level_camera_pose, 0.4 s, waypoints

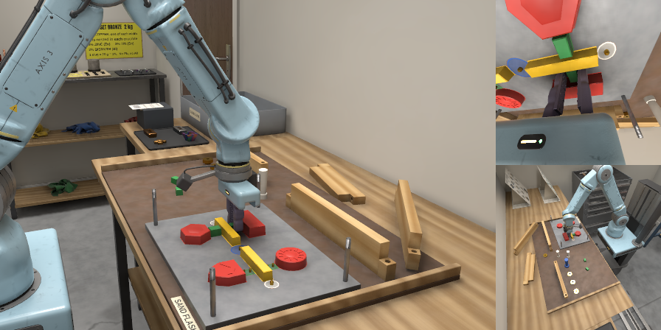R -25 402 862, 0 100 0, -41 0 91, 19. Base. Camera 445, 0 32 95, 100 -1 0
R494600465500600500459500591019 B500500500

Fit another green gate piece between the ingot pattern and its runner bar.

R493594467500600500456500590019
